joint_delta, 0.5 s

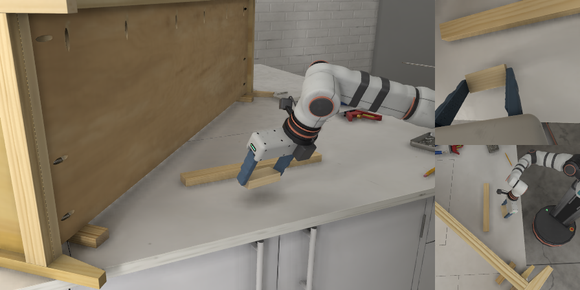R joints 10 71 108 -128 86 53, 439 -372 973, 42 -28 -86, -60 -80 -3, 82. Torso joints 774. Camera 248 464 1330, 34 -88 -33, -93 -36 0

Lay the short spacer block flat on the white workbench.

R374591509524383602514
